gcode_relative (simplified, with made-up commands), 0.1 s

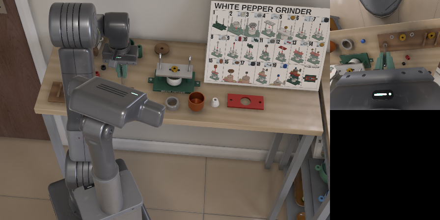R 402 -226 134, 1 0 -100, 50 87 0, 7. Base. Camera -630 86 1372, 54 -25 -80, -41 -91 1

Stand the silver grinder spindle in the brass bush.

G91 G1 X-0.3 Y-0.4 Z10.0 A0.0 B0.0 C0.0 S0.4
